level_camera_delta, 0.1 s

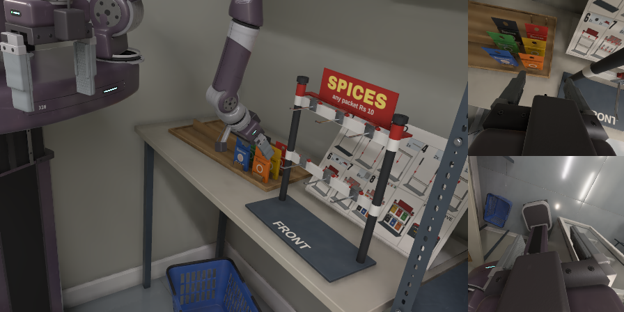R -228 182 563, 1 100 0, -48 1 -88, 94. L 114 454 1084, 50 73 45, 64 3 -77, 79. Base. Camera 601, 4 41 91, 99 -10 0

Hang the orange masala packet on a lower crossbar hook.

R500500500500500500500 L496529542501499495500 B500500500
